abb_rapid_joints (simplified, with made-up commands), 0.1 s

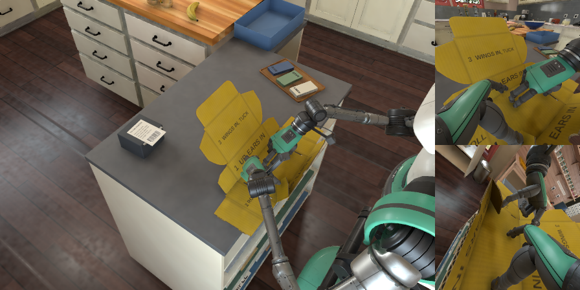R joints 31 32 -37 112 53 -71 -32, 455 -52 875, 18 -3 -98, 28 96 2, 96, tips 15 -12 122, 23 102 125, 7 106 125, -10 40 66, -21 39 59. L joints 25 39 -33 115 57 -57 36, 454 37 908, -17 -58 -79, -96 29 0, 96, tips 15 10 122, 24 -104 125, 7 -106 125, -10 -40 66, -22 -39 60. Torso joints 277. Base. Camera 157 704 1871, 39 -52 -76, -80 -59 0
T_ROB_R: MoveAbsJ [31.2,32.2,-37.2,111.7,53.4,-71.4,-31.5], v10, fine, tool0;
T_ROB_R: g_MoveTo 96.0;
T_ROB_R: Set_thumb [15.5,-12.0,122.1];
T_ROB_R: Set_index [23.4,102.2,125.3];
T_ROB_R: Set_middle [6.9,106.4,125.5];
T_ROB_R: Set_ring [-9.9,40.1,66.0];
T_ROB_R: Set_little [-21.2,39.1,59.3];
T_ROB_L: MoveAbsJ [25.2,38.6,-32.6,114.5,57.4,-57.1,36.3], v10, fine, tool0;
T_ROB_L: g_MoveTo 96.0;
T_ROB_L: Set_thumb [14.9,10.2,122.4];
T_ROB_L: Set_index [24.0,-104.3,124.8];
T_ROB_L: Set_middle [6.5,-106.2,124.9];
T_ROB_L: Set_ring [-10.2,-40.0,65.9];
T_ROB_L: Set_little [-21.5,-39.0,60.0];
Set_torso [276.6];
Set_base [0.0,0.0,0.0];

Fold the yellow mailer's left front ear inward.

T_ROB_R: MoveAbsJ [31.0,31.9,-38.0,110.4,52.7,-71.2,-32.0], v80, fine, tool0;
T_ROB_R: g_MoveTo 86.7;
T_ROB_R: Set_thumb [17.6,-7.1,123.1];
T_ROB_R: Set_index [24.2,92.8,127.6];
T_ROB_R: Set_middle [7.6,107.7,124.7];
T_ROB_R: Set_ring [-9.9,40.2,66.1];
T_ROB_R: Set_little [-21.7,38.9,59.2];
T_ROB_L: MoveAbsJ [25.8,38.9,-31.9,113.4,59.5,-56.9,34.9], v50, fine, tool0;
T_ROB_L: Set_thumb [17.0,8.2,122.5];
T_ROB_L: Set_index [24.6,-106.2,124.0];
T_ROB_L: Set_ring [-10.3,-40.0,65.8];
T_ROB_L: Set_little [-20.9,-38.6,59.1];
Set_base [-0.1,0.1,0.0];
